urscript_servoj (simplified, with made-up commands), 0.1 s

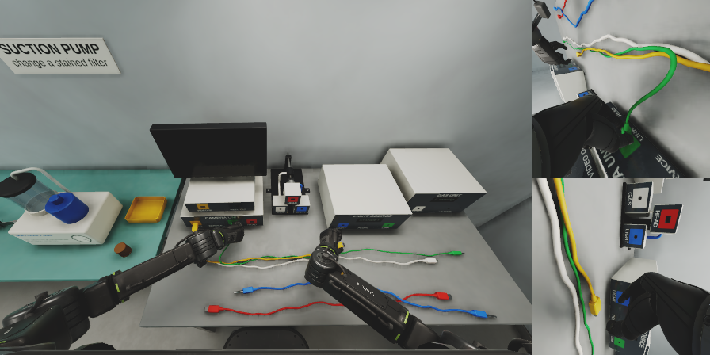R joints 1 30 -48 101 -40 -78 32, 411 -248 905, 15 -75 -64, 98 19 0, 19, tips 13 17 104, 13 62 106, 5 36 63, -8 34 56, -18 33 50. L joints 19 39 -62 98 7 -31 -41, 471 122 896, 76 21 -62, -2 96 29, 1, tips 14 -30 105, 13 -48 107, 5 -38 53, -9 -36 47, -18 -35 43. Torso joints 923. Base. Head 0 50. Camera 127 0 1589, 65 0 -76, 0 -100 0
right: servoj([0.0234, 0.5228, -0.8420, 1.7696, -0.6895, -1.3693, 0.5551])
right: rq_move(195)
right: set_thumb([0.013, 0.017, 0.104])
right: set_index([0.013, 0.062, 0.106])
right: set_middle([0.005, 0.036, 0.063])
right: set_ring([-0.008, 0.034, 0.056])
right: set_little([-0.018, 0.033, 0.050])
left: servoj([0.3274, 0.6801, -1.0863, 1.7038, 0.1294, -0.5403, -0.7198])
left: rq_move(253)
left: set_thumb([0.014, -0.030, 0.105])
left: set_index([0.013, -0.048, 0.107])
left: set_middle([0.005, -0.038, 0.053])
left: set_ring([-0.009, -0.036, 0.047])
left: set_little([-0.018, -0.035, 0.043])
set_torso([0.923])
set_base([0.000, 0.000, 0.0000])
set_head([-0.0008, 0.8686])

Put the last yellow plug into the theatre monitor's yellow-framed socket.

right: servoj([0.0266, 0.5202, -0.8419, 1.7648, -0.6877, -1.3679, 0.5537])
right: set_index([0.012, 0.061, 0.106])
right: set_middle([0.005, 0.037, 0.063])
right: set_ring([-0.009, 0.034, 0.055])
right: set_little([-0.017, 0.033, 0.050])
left: servoj([0.3604, 0.6778, -1.0957, 1.6727, 0.1617, -0.5249, -0.7339])
left: rq_move(255)
left: set_thumb([0.018, -0.065, 0.085])
left: set_index([0.021, -0.011, 0.085])
left: set_ring([-0.009, -0.037, 0.047])
left: set_little([-0.018, -0.034, 0.043])
set_base([0.000, 0.000, -0.0002])
